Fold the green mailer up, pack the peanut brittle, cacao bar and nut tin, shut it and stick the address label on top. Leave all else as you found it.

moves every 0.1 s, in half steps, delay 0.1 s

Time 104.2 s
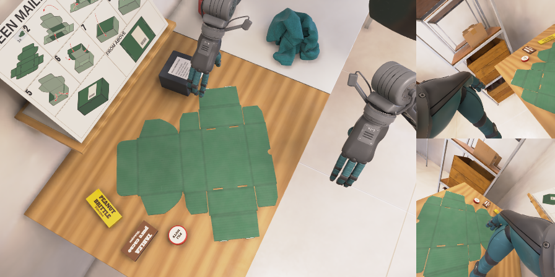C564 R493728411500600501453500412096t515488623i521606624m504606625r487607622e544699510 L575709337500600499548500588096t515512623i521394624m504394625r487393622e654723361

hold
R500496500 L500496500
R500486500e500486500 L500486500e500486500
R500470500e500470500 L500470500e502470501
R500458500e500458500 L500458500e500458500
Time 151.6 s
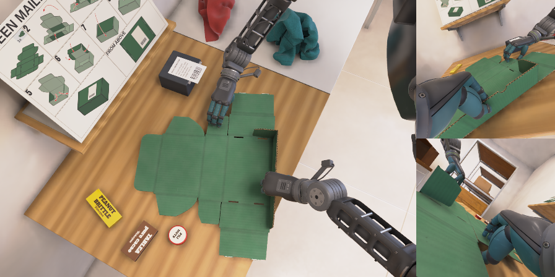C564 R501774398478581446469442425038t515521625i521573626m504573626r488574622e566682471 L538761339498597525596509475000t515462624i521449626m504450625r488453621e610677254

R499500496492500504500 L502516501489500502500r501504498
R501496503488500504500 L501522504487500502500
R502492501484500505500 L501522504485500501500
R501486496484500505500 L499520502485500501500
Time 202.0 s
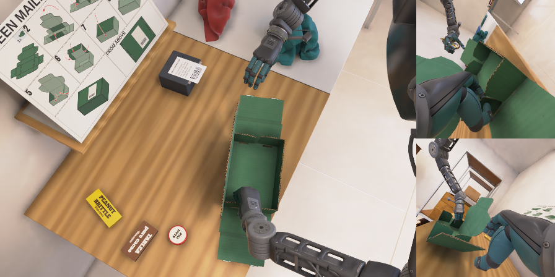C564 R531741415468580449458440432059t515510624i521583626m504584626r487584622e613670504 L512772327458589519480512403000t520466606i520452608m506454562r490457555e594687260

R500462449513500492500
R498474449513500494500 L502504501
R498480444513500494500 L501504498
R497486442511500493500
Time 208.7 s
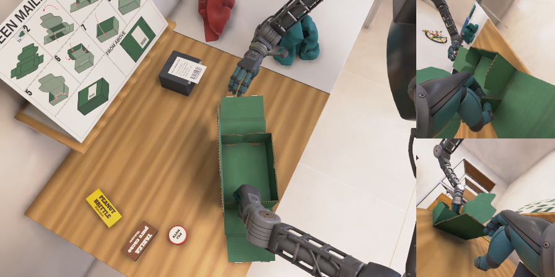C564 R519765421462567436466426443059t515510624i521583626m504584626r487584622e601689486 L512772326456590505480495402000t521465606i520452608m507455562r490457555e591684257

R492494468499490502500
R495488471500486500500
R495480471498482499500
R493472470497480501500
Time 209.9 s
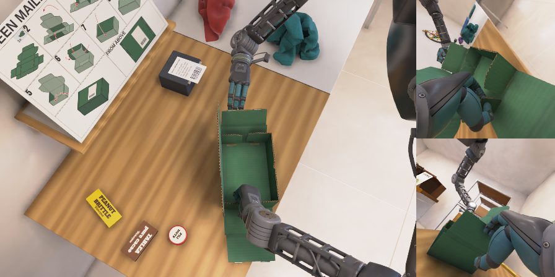C564 R516755400486563423489422438059t515510624i521583626m504583626r487584622e583688479 L512772326456590504480495402000t521465606i520452608m507455562r490457555e591684257

R498494474498488499500i500501500
R499496483
hold
hold
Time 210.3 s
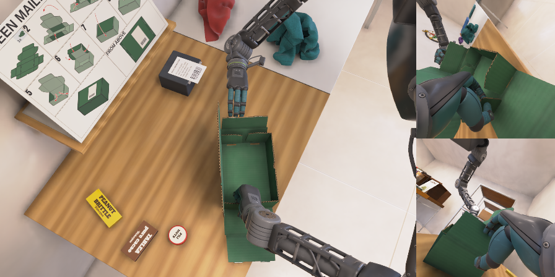C564 R516753394493562422495421439058t515510624i521583626m504583626r487584622e579688476 L512772326456590504480495402000t521465606i520452608m507455562r490457555e591684257

hold
Ri500501500
R499500497500498500500
R499500485500496500500 L500504500
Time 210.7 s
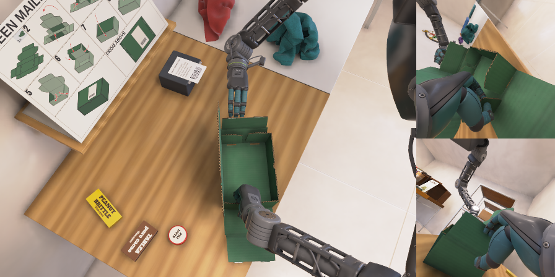C564 R516753394493562422495421439059t515510624i521583626m504583626r487584622e579688476 L512772326456590505480495402000t521465606i520452608m507455562r490457555e591684257

R498500470500494500500i500502499 L500506500
R499502466500492500500 L500508500
R498504470500492500500
R499508472 L498506499
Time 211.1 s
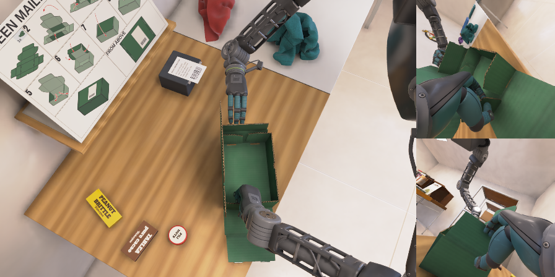C564 R516753388497561421498421439059t515510624i521584625m504583626r487584622e576688473 L512773326456590505480495402000t521465606i520452608m507455562r490457555e591685257

R501510473500496500500i499500501
R500514475500494500500
R498516476
R498518476502496501500
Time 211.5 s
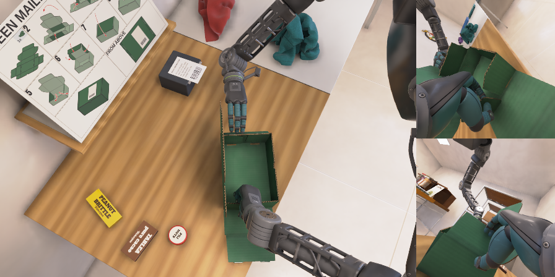C564 R516755384500561421500421439060t515510624i520585625m504583626r487584622e573690467 L512773326456590504480495402000t521465606i520452608m507455562r490457555e591685257

R501516479i500498500
R500508487i501499500
hold
hold
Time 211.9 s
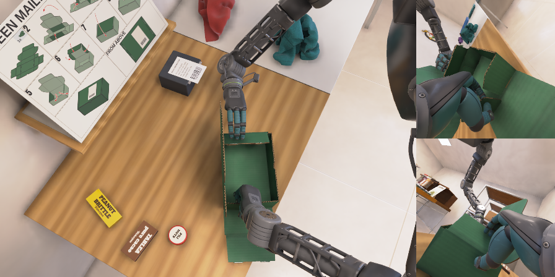C564 R516758379501562421501421438059t515510624i521584626m504583625r487584622e571691461 L512773326456590504480495402000t521465606i520452608m507455562r490457555e591685257

hold
R501502498502498501500t500506501i500491500m500495500r500490500 L498506499
R501504498506500500500i500489500 L498508499
R499506497513500500500t500505500i500495500r500495500
R500508500518500502500t500499500i500495500m500495500r500497500
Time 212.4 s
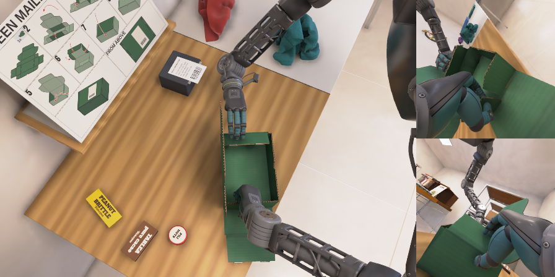C564 R516758379502562422501422438054t515512624i521579626m504582626r487579622e571691462 L512773326456590504480495402000t521465606i520452608m507455562r490457555e591685257

R499510502520500503500m500495500
R499510502521500501500t500508499i500493499m500497499
R499508502521500501500t500511499i500493499m500497499
R500508500521500501500t501513498i500493498m500497499
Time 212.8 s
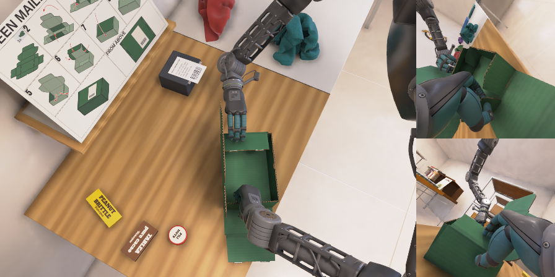C564 R516761379501573432502432427046t515514625i521574626m504576625r487574622e570688466 L512773326456590504480495402000t521465606i520452608m507455562r490457555e591685257

R501512498527500501500t501510499i500492499m500496500
R499514496534500501500i500492499r500493500
R500512494535500502500t500501500i500494500
R501514492537500502500
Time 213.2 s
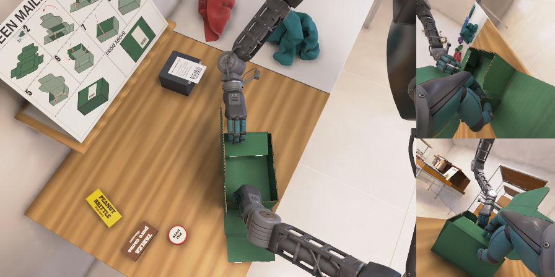C564 R516763379502585447502447415031t516527623i521571625m504573625r487572622e567683470 L512773326456590504480495402000t522465606i520452608m507455561r490457555e591685257

R501516492537502502500
R501518492537502502500i499498499
R500518494537500502500t500499500
R498518493537500502500t500498500i500501500m500501500
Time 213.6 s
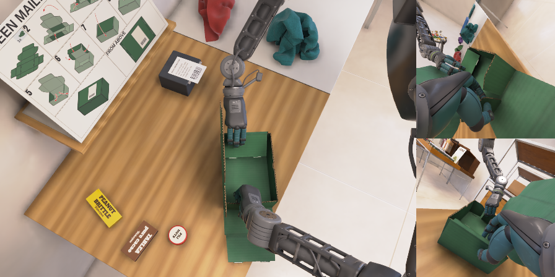C564 R516765378501595468501468405029t516526623i521568625m504571625r488567622e558674471 L512773326456590504480495402000t522465606i520452608m507455561r490457555e591685257

R498518495537500502500t500497500
R499516497537500502500t500497501
R499516497537500502500t500497501m500501500e444436424
R498514499535500502500i500503500r500507500e459450423
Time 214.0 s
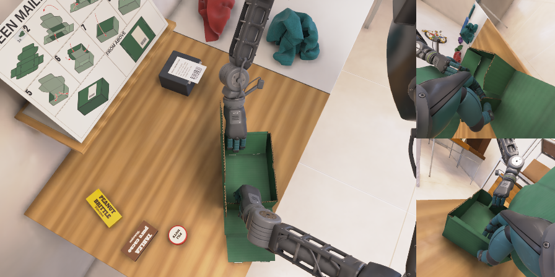C564 R516769377500600497502497400033t515523623i521570625m504572625r487567622e543660460 L512773326456590504480495402000t522465606i520452608m507455561r490457555e591685257

R497510501523500501500i500504500r500508500
Rr500508500
Rr500503500
Rr500499500
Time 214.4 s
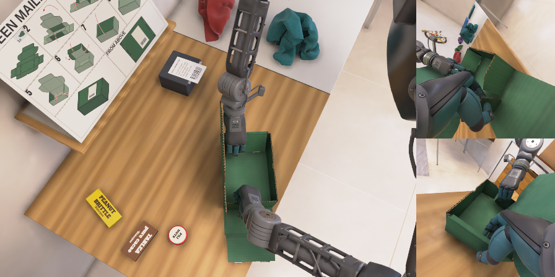C564 R516771377499599514502514401038t515521624i521574625m504574625r487575622e537654450 L512773326456590504480495402000t522465606i520452608m507455561r490457555e591685257

Rt500505500i500501500m500501500r500495500
R501500503r500495500
R501500504r500495500e502504507
Rt500504500r500499500e505510510
